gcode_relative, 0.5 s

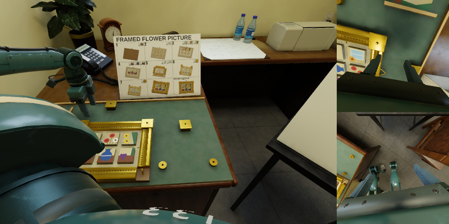R 373 -185 1047, 0 0 -100, 0 -100 0, 110. L 292 599 839, -1 0 -100, 78 63 -1, 62. Base. Head 37 43. Camera 95 50 1273, 58 44 -68, 61 -80 0

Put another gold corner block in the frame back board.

T2 G91 G1 X88.2 Y14.4 Z-3.8 A0.0 B-0.3 C0.5 S62.2
